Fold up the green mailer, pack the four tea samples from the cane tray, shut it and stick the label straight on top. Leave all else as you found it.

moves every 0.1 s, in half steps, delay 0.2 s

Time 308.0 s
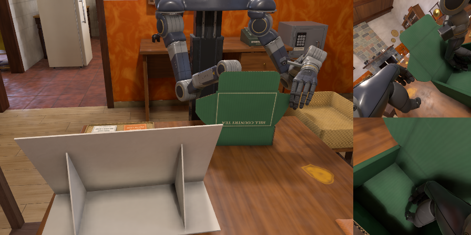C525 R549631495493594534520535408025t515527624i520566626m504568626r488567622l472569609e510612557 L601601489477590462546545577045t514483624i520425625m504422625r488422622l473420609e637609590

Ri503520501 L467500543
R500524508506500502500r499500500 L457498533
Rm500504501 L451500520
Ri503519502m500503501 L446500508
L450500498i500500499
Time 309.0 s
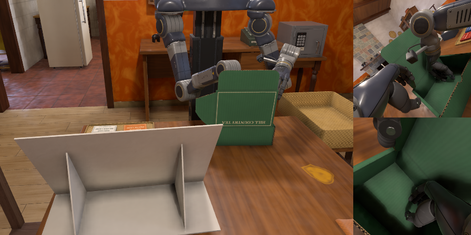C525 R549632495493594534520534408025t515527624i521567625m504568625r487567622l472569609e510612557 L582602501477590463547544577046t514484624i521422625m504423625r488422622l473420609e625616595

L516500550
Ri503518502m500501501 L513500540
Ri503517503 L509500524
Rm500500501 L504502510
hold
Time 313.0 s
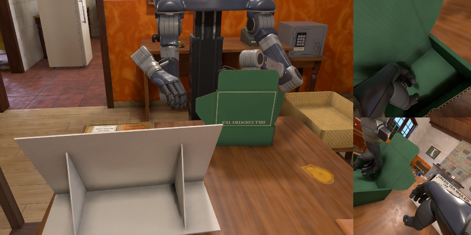C525 R499602489528590466556456430046t515516624i521578625m504577626r487578622l472580609e491620572 L560625499502594535504465593024t515473624i521434625m504434625r488433622l473431609e618598551

L500532502
L500522502
L500520504i500496501m500497501
Li501494502e504502504
L500518508i501492503m499493503
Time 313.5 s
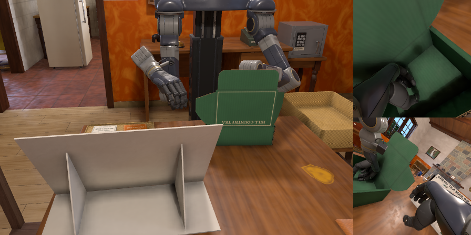C525 R499601488527590466556456430046t515516624i521578625m504577626r487578622l472580609e491620571 L560632497501593537503463593019t515473624i521439623m504438623r488434622l473431609e616600552

Li501490504m499492504r499498500
Li501489504m499491504r499497500
R500500500 Li501487504m499490504
Li501486504m499489504
Li501485504m499488504
R502500498 Li501483504m499487504
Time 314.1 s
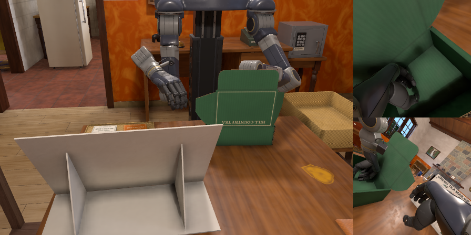C525 R499602488527590466556456430046t515516624i521578625m504577626r487578622l472580609e491620571 L560632497501593536503464593019t515473624i521440624m504438624r487433621l473431609e617600552

Li501482503m500487504r500501500
Li501481503m500487504
Li501480503m500486504
Li501480504m500486505
R504498486500504500500 Li501479504m500486505
R511498460500508500500 Li501478503m500485504
R526500453500510500500 Li501477502m500485504
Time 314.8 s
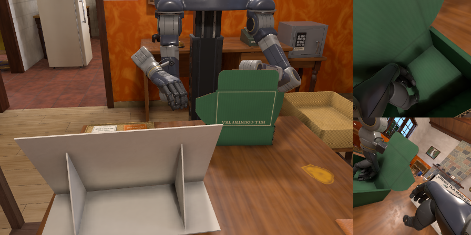C525 R499602488527590466556456430046t515516624i521578625m504577626r487578622l472580609e491620571 L560632497501593536503464593021t515473624i521438624m504436624r487433621l473431609e617600552

R545500467
R554500488498504500500 Li501476503
R546500511 Li502475503m500484505
R533500531
R517500545 Li502474503
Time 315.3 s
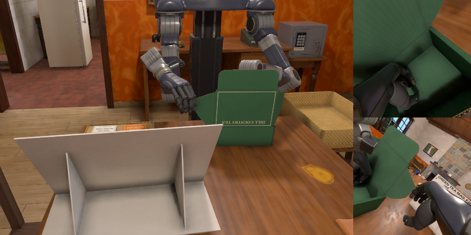C525 R508602480525590464551456426046t515516624i521578625m504577626r487578622l472580609e493619569 L560632497501593536503464593021t515473624i521437624m504435624r487433621l473431609e617600552

R512502554
R514502554 Li501473503m499484505
R526500547i501499500 Li501472502
R539498539i501498500
R549500524 Li502471501m500484504
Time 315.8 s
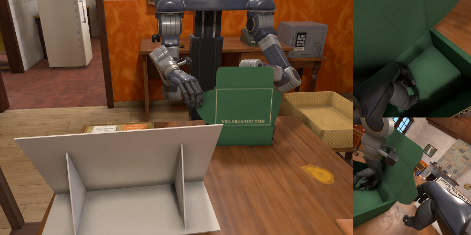C525 R513602492525590463551456426047t515516624i520579625m504577626r487578622l472580609e493622581 L560632498501593536503464593022t515473624i521437625m504434625r487433621l473431609e617599552

R554500510
R552500500 Li502471501
R544500493i502500500 L500524502
R528502497 Li502471501
R506502514i501501500
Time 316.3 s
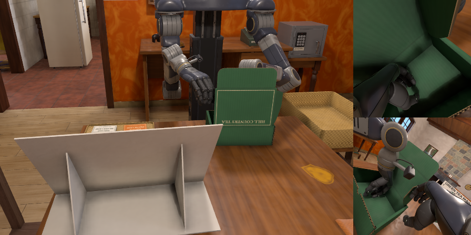C525 R526601498525590463551456426045t515516624i521576625m504577626r487578622l472580609e492622587 L560632498501593536503464593024t515473624i521435625m504434625r487433621l473431609e617599552

R489502530 Li502471502
R479500545i500502500 Li502472502
R479500545
R485502536i499501500
R489504522i499500500
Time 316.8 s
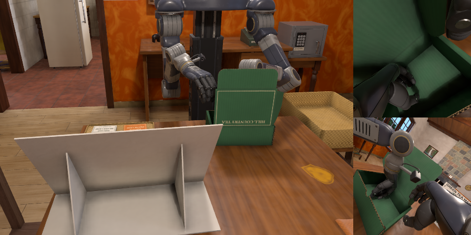C525 R527601505525589463551455427046t515516624i522577625m503577626r487578622l472580609e490622593 L560632498501593536503464593024t515473624i521434625m504433625r487433621l473431609e617599552

Li501473502
hold
R500502496 Li501474502
hold
Lm499486504
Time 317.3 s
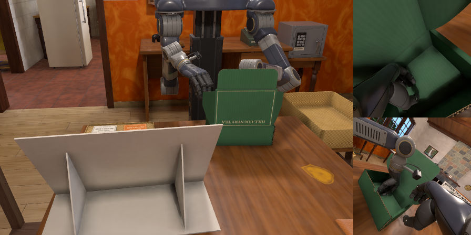C525 R524601511525589463551455427046t515516624i521577625m504577626r487578622l472580609e489622600 L560631498501593536503464593024t515473624i521434625m504433626r487433621l473431609e617599552

Li501473501
R500502494
Lm500487504
hold
R500502496
Li502472502
R500502498502500500500t500496500i500504500m500504499r500504500l500504500
R494502498504504500500t500488500i500513500m500513499r500513500l500512499 L502520502502500500500
R488502496506510502500t500487500i500513500m500513500r500513500l500512498 L502512504500504500500i502472501
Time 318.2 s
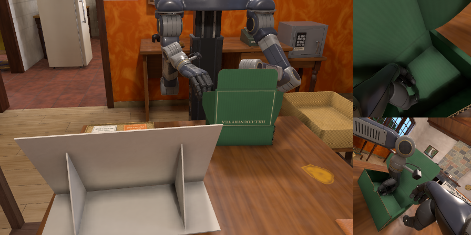C525 R524602510525590463551456427046t515516624i521577625m504577626r487578622l472580609e489622599 L560631498501593536503464593024t515473624i521434625m504433626r487433621l473431609e617599552

R478504499512516504500 L504498504496508498500m500488503
R470506501518522505500 L506484502492510500500m500490502
R464506503520526505500 L506470504490512500500i501483499m500496500
R462504505520528507500 L506458506490512500500i500503500m500508498
R458504501522530507500 L506450512488514500500i498521500m500511497
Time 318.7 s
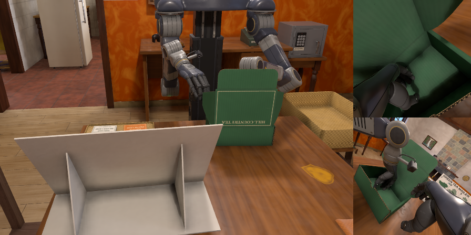C525 R519603510519593469543464417073t515503624i521591625m504591625r487591622l473590609e490622596 L561629498502595532508468594041t515473624i523413627m504422629r487433621l473431609e618600553

R452508496522528507500 L507450516486514502500i498523499m500510497e520492501
R439514482522528507500 L509446520484512503500i499516498e524492505
R429516470522528507500 L511444526484512505500
R421518461520526507500 L513444532484514505500i500503500
R418520453516522507500 L517448537484516505500t500503500i500498500m500497500r500497500l500497500
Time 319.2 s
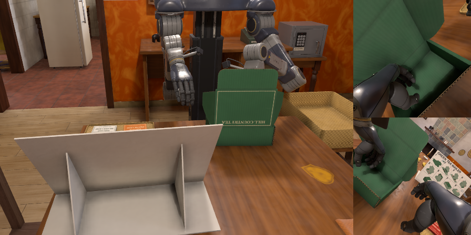C525 R506605509507599486519485403073t515502624i521591625m504591625r487591622l473590609e493622583 L563616500504598519520480596026t515473624i521431626m504433625r487433621l473431609e623598554

R420520445512514506500 L527460539486516504500
R424518438506506504500 L541474541488516502500
R428518434502502502500 L553486536488520500500
R434518434500498500500e495484454 L563490526488522500500
R442518440 L576492514488524496500
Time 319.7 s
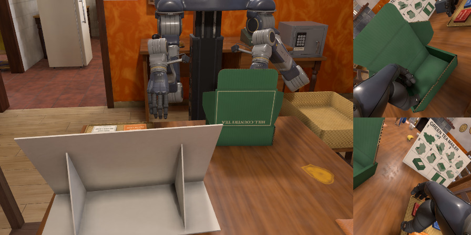C525 R484611495501600500503500400073t515502624i521591625m504591625r487591622l473590609e493619567 L570604510502600504535496594030t515476624i521431625m504431625r487430621l473428609e630601562

R446516444498498502500 L588492501486526490500e538504565
R448514448496498502500 L596490493484528487500
R452512450 L598490489482528487500
R457512455498498500500 L588490489484524487500
R463510463 L576492490486520488500
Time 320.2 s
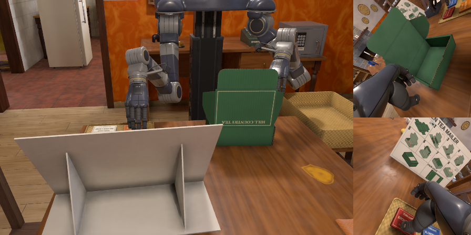C525 R467616478501600501505501400073t515502624i521591625m504591625r487591622l473590609e490614555 L592601511507599489556505583030t515476624i521431625m504430625r487430621l473428609e640604581

R473508475498498502500 L554494492490516492500
R485504484 L532496497494510494500
R494500494 L514498500
hold
hold
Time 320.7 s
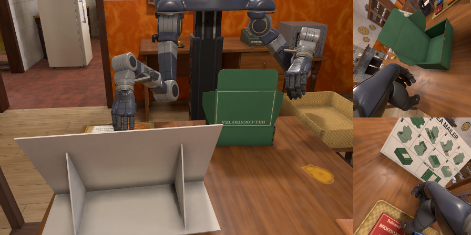C525 R459618469500600500506500400073t515502624i521591625m504591625r487591622l473590609e486610549 L610599508512596476570509571030t515476624i521431625m504430625r487430621l473428609e643604590

hold
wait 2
R500498506 L498500504
hold
L500498504
hold
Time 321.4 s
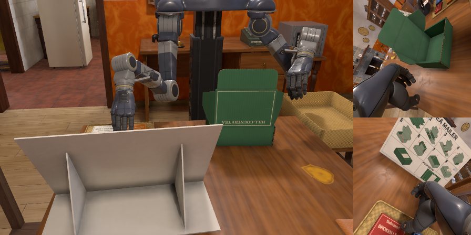C525 R458618469500600500506500400073t515502624i521591625m504591625r487591622l473590609e486610549 L611600508513596476570509571030t515476624i521431625m504430625r487430621l473428609e643604590

hold
hold
B495500500
B482502500
B469504500
B465504500
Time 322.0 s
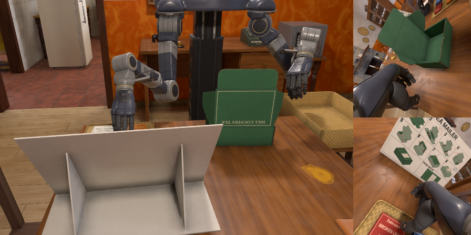C525 R458618469500600500506500400073t515502624i521591625m504591625r487591622l473590609e486610550 L611600509513596476570508571030t515476624i521431625m504430625r487430621l473428609e643604591

B471503500
B485501500
hold
hold
hold
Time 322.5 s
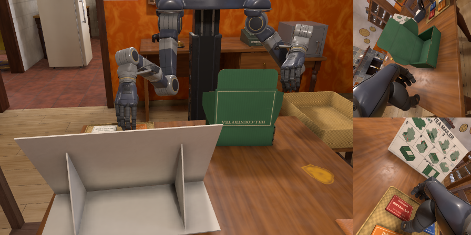C525 R458617486500600499506499400073t515502624i521591625m504591625r487591622l473590609e486610564 L611598526513596475570509571030t515476624i521431625m504430625r487430621l473428609e643604605

hold
hold
hold
hold
hold
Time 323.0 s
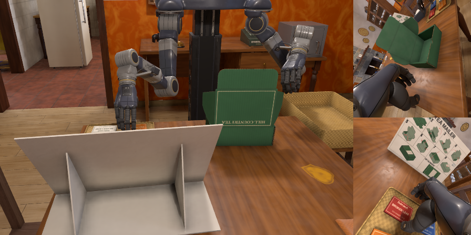C525 R458618484500600500506500400073t515502624i521591625m504591625r487591622l473590609e486610564 L610599524513596476570509571030t515476624i521431625m504430625r487430621l473428609e643604605

hold
R500512504
R500528504500502500500
R502544502500504500500
R502552502500504500500t500505500i500495500m500496500r500496500l500497500
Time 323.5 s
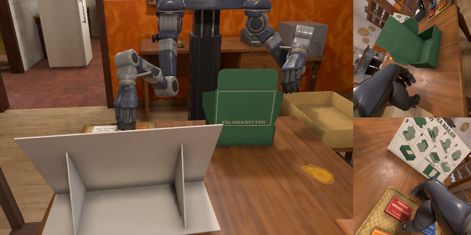C525 R458619484500600500506500400073t515502624i521591625m504591625r487591622l473590609e486610565 L610599523513596476570509571030t515476624i521431625m504430625r487430621l473428609e643604605

R500546502t500506500m500495500l500496500
R500534502t500506500i500495500m500495500r500495500l499498500
R500520502t500505500i500495500m500495500r500495500l499501499
Rt500505500i500495500m500495500r500495500l499503498
R500500500t500505500i500495500m500495500r500495500l499503498
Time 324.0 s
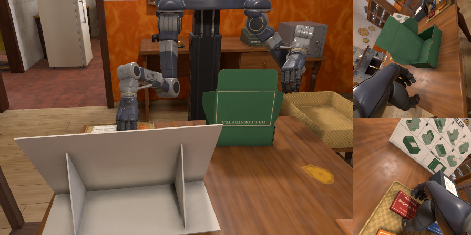C525 R459631484500600500504500400063t515508624i521586625m504586625r487587622l474583611e488614570 L610599523513596476570509571030t515476624i521431625m504430625r487430621l473428609e643604605

Rt500505500i500495500m500495500r500495500l499508498
Rt500499500i500495500m500495500r500495500
Rt500502500i500499500m500499500r500494500
Rt501510499i500497499m500499499r500496500
Rt501519498i500495499m500498499r500499500
